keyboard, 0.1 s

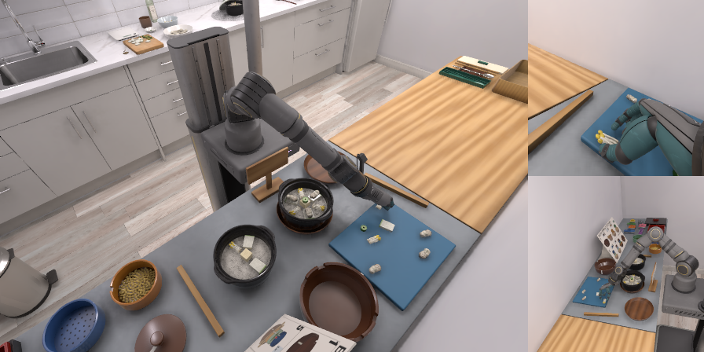R 341 691 525, 35 86 36, 72 0 -70, 16, tips 13 19 104, 13 59 105, 5 36 61. Base. Camera 727, -3 72 69, 100 5 0

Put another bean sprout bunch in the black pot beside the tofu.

> f1 w1 x1 thumb -1 -1 0 index 0 3 0 middle 0 0 2
